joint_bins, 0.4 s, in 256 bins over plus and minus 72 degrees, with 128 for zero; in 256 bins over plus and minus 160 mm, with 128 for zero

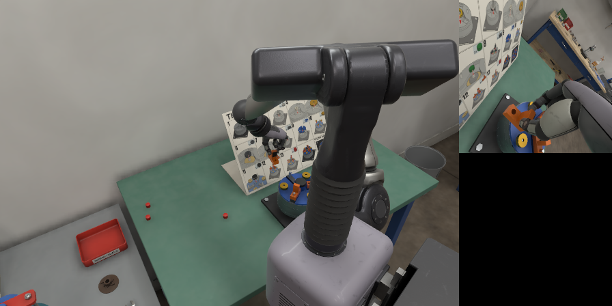R joints 151 23 3 108 -60 -73 144, 416 -322 1054, 0 0 -100, -43 -90 0, 7, tips 13 25 104, 13 51 105, 5 38 53, -9 36 47. Torso joints 834. Base. Camera -88 305 1721, 58 -50 -64, -69 -72 -5

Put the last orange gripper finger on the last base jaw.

139 132 114 150 108 143 131 0 128 128 128 128 128 128 128 128 128 128 128 128 128 128 128 128
